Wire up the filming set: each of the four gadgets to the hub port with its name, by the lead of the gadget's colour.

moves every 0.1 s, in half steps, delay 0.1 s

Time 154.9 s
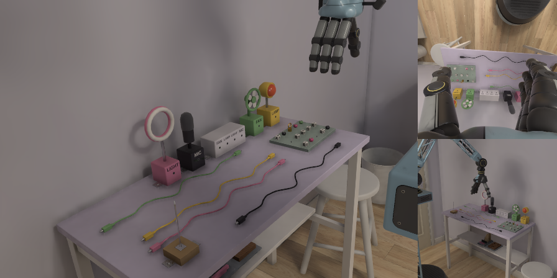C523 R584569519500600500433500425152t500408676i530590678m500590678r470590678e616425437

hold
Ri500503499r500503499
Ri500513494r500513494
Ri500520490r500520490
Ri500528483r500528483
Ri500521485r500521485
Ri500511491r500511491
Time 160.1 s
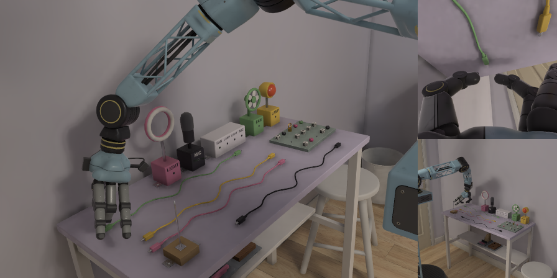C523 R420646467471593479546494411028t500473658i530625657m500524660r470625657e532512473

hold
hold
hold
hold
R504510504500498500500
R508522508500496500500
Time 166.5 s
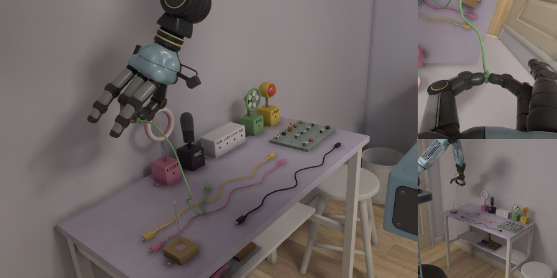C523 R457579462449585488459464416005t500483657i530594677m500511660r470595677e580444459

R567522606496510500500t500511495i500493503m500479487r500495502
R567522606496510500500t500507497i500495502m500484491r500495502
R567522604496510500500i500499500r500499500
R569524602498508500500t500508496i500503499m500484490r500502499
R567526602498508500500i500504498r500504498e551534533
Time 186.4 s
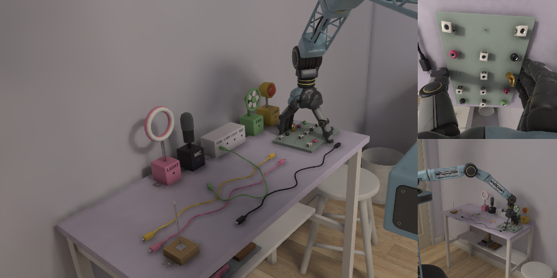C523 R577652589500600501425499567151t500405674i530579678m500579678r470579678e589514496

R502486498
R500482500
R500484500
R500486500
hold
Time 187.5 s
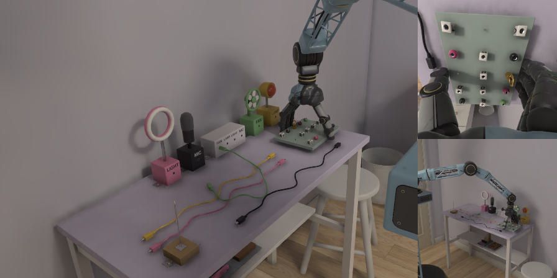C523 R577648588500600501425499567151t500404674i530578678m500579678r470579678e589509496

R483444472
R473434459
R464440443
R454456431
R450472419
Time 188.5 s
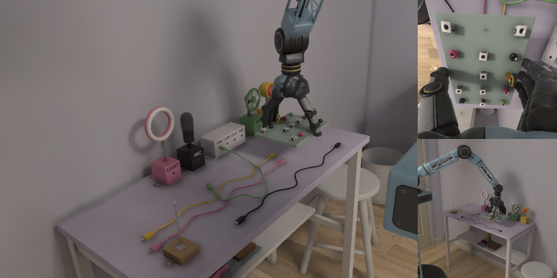C523 R555631555499600502426498567151t500404674i530578678m500578678r470579678e573473480

R436494420
R432496422
R428498422498500500500
R424498426t500515506m500490502r500489502
R422498428
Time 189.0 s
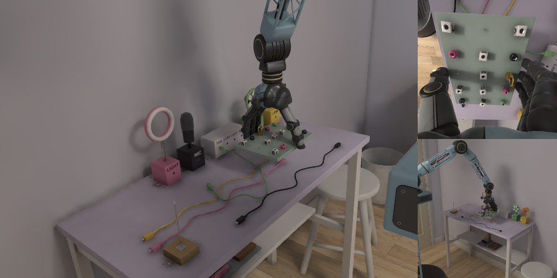C523 R536631534499600501426499567151t500404674i530578678m500578678r470579678e560466470

R418498430
R414498432498500500500
R412498436
R410498438
R410498440
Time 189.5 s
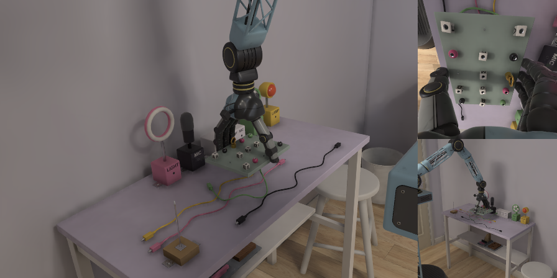C523 R514631516499600501426499567151t500404674i530578678m500578678r470578678e545465460

R408498444500502500500
R411500446
R409500448
R407500450t500514506r500490502
R403500453
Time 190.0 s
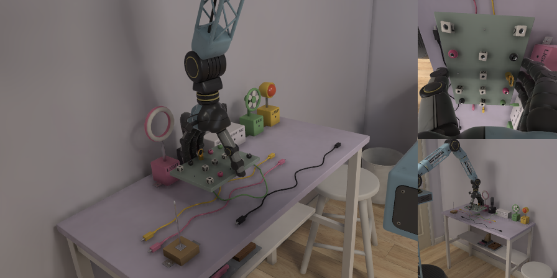C523 R489631502500600501427499568151t500404674i530578678m500578678r470578678e529467449

R399500459e441526458
R399500465
R399502471500500500500
R397504473
R397506475
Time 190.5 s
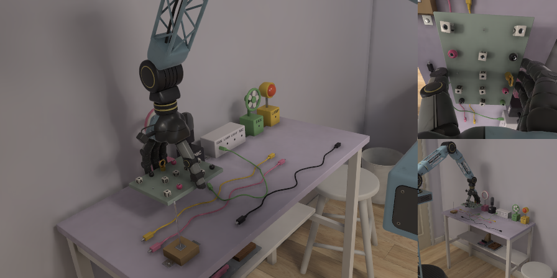C523 R461632493500600501427500568151t500403674i530577678m500577678r470577678e514476439

R399510477
R409520478
R423532480500502502500
R442548486
R458562489
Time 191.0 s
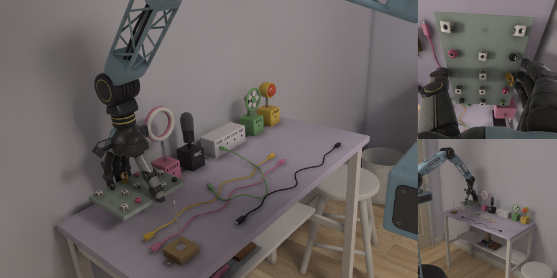C523 R437638487500600500427500569151t500403674i530577678m500577678r470577678e503493435

R476560493
R488548496
R496530500
R500520500
R502510500
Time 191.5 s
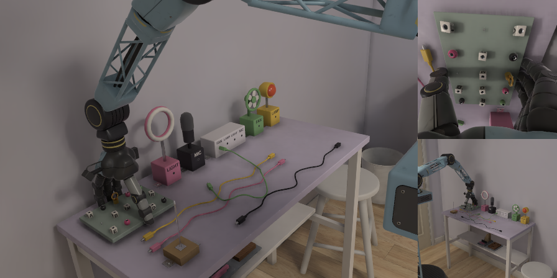C523 R432651486500600500427499569151t500403674i530577678m500577678r470577678e500504435

R500504500
hold
hold
R502504500t500507503i500496501m500496501r500495501
Rt500501500i500500501m500500501r500500501
Rt500499500i500501500m500501500r500501500
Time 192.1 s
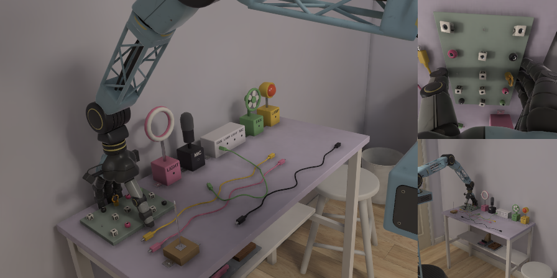C523 R432652486499600501427499569152t500402673i530577678m500577678r470577678e500504435

Ri500501500r500501500
Rt500499500i500501500m500501500r500501500
Rt500500499i500501500m500502500
Rt500496497i500506500m500506500r500506500
Rt500493495i500510500m500513499r500509500
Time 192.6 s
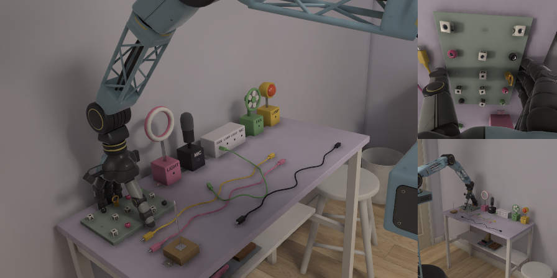C523 R432652486499600501427498569152t500400672i530579679m500580678r470579678e500504435

Rt500495496i500517496m500514497r500515497
Rt500499499i500515496m500511497r500517495
Rt500502501i500510496m500505498r500514495
R500500500t500503502i500501499m500501499r500502499
Rt500504503i500497501r500496502
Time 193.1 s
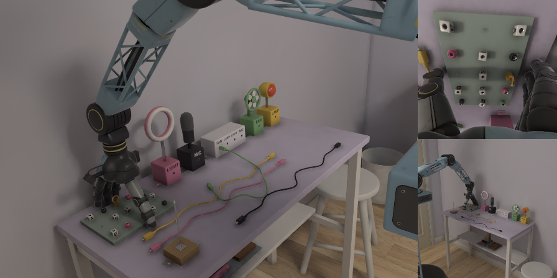C523 R432653486499600501427499569152t500397669i530599674m500596675r470601673e500504435

Rt500504502i500497501r500494502
Rt500504502r500497501
Rt500503502
R500494500
R500486500t500502502
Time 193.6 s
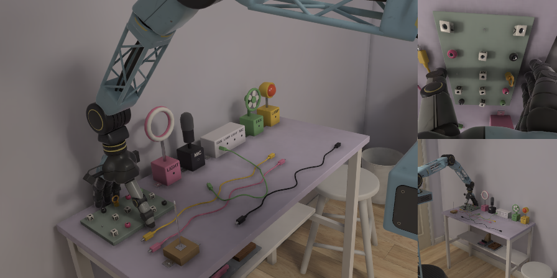C523 R432652486499600501427499569152t500401672i530595675m500595675r470595676e500504435

R500466500t500503501
R500442500t500502501
R504422498
R508408494
R521404479500500498500
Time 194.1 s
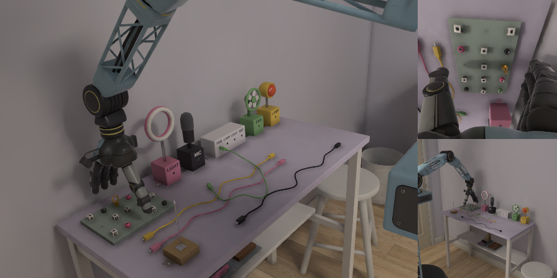C523 R433636485499600501427499569152t500403674i530595675m500595675r470595676e503491433

R539404463
R547414457
R543428463
R529454475
R514480488
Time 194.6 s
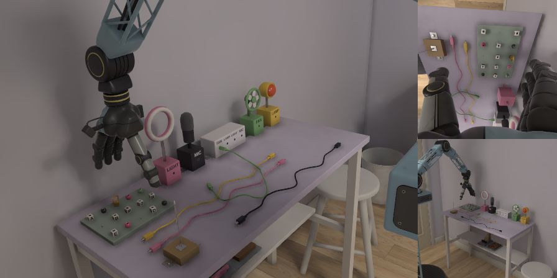C523 R442616476499600501427498569152t500403674i530595675m500595675r470595676e511468425

hold
hold
hold
Ri500501499m500500501r500502499
Rt500501500i500509496m500499501r500509495
Rt500503501i500516491m500497502r500520489
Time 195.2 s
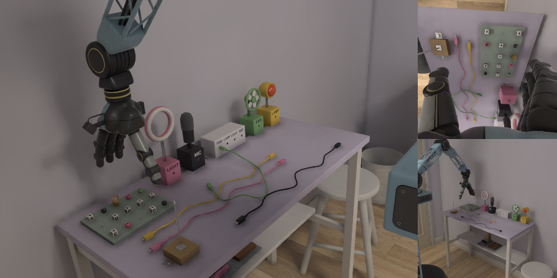C523 R443615476500600501427499569152t500403674i530596675m500596675r470596675e511467425

Rt500503502i500519489m500496502r500518489
Rt500503502i500516489m500496502r500520486
Ri500512491r500512491
Ri500509493r500508494
Rr500503497
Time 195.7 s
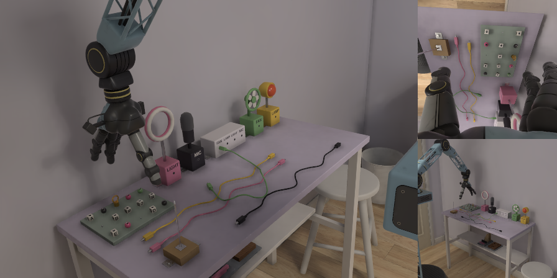C523 R443615476500600501427499569152t500407676i530620661m500591678r470623659e511467425

Ri500504497r500501499
R506500502500504500500t500503500m500496500
R516500506498510502500t500507500m500493500
R532500509498520504500t500509500m500491500
R550500513498530504500t500510499m500490500
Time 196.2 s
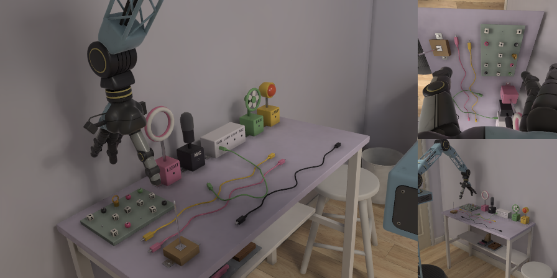C523 R445615476499600500431499572149t500413677i530625656m500585678r470625657e513466426

R558502514498536504500t500509499m500490500
R560502516496538504500t500508499m500490499
R561504518496540506500t500507500m500490500
R563504520498540506500t500507500m500489500
R563502520498540506500t500507500m500489500
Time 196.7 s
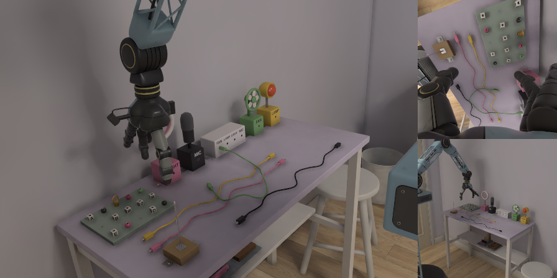C523 R461616481494600499460498592120t500425676i530625657m500569678r470625657e520459429

R561504520498540506500t500507500m500489500
R559506522500540506500t500508500m500489500
R559506522500540506500t500508500m500489500
R557506523500540506500t500509500m500488498
R555506527500540506500t500509499m500488492
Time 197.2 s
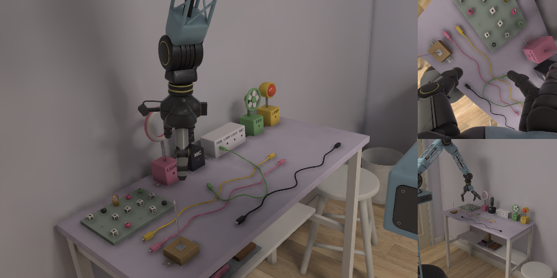C523 R477617486488599503497497600092t500436676i530625657m500551678r470625657e527454433

R555508529502542506500t500509500m500488488
R553508529502542506500t500509500m500490485
R553510531502542504500t500509500m500491489
R551510535502542504500t500510496m500491495
R549510537504544506500t500511490m500490498
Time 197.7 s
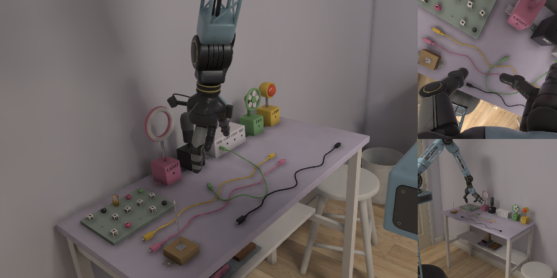C523 R491620494485598510536496593061t500448676i530625657m500533661r470625657e532452437

R547508537504544506500t500511486m500494500
R545508541506544506500t500510486m500495500
R543512543506544504500t500510490m500496500
R541514543506544504500t500508495
R539512543506544504500t500507499
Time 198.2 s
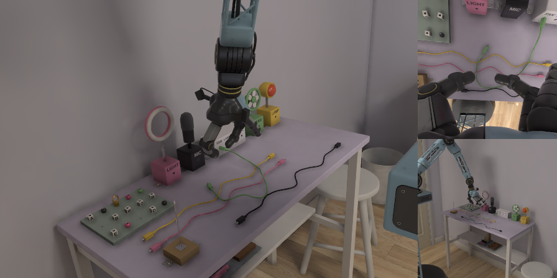C523 R504622505486597520571495570034t500466658i530625657m500523660r470625657e535454441

R539512543506544502500t500506501m500499500
R537514547508542502500t500506501
R535516545508542502500t500502500i500499501m500498499
R537518545508544500500t500505497i500497503m500491496r500496504
R535516545508544500500t500502500i500499500m500500501r500501500
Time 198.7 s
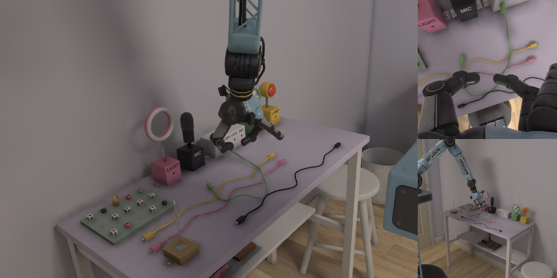C523 R515626517494595530593494536024t500473658i530625657m500521660r470625657e527460440

R533518545508542500500t500502499i500499500m500498499r500499501
R535520547508540498500t500501501i500502498m500504502r500501499
R535522547508540498500m500503501r500501499
R531522543508542498500
R531522547508542498500
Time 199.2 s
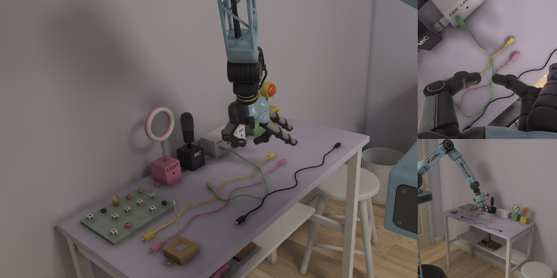C523 R524631530508593536600493496022t500476658i530625656m500521660r470623659e510477434

R531522549508540496500
R529522549508540496500
R529522547506540496500
R529522547506540496500
R527526545506540496500e470618493
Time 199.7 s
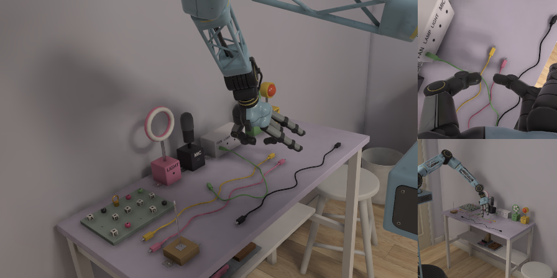C523 R533637543524591535591492459022t500476658i530625656m500522660r470623659e496506429

R521532539508540496500e480616501
R515534528506536496500e490598504
R508528514504528496500
R504518504504516496500
hold
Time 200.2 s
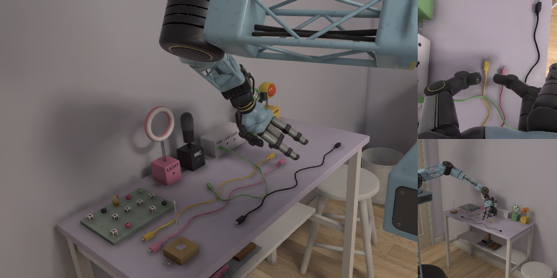C523 R538644550538588529573491432022t500476658i530625657m500522660r470623659e493529430

R500502500
hold
hold
R506510506500500502500
R512520512
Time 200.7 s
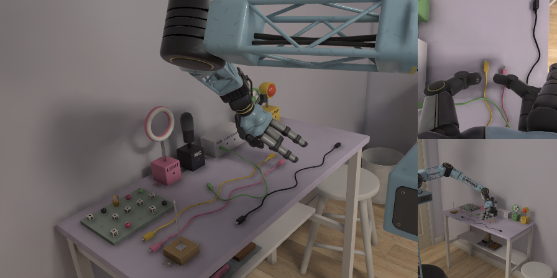C523 R537645550538588530572492431022t500476658i530625657m500522660r470623659e493530430

R518530516
R518534516500498500500
R514532510
R506530504t500502500m500498500
R500524502t500505500m500495500
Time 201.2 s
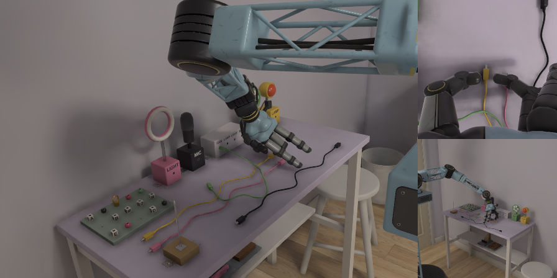C523 R542653554538588530573492432022t500476658i530625657m500522660r470623659e496535435

R500516500t500505500
R502510498t500504500m500495500
R502510498t500503501m500495500
Rm500495500
Rt500503501m500495500
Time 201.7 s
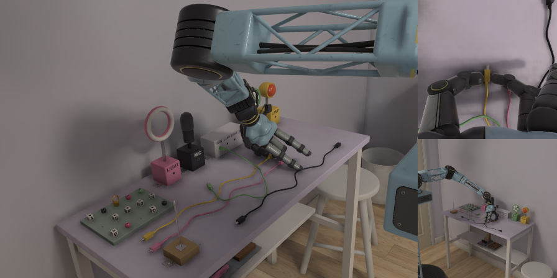C523 R541655554538588529573491432010t500482657i530625657m500515660r470625657e496536436

Rt500502499i500499501m500493497r500499501
Rt500510494i500493506m500481488r500496503
Rt500518489m500471478r500493506
Rt500519488i500492506m500469476r500492507
Ri500492506m500470478r500493506
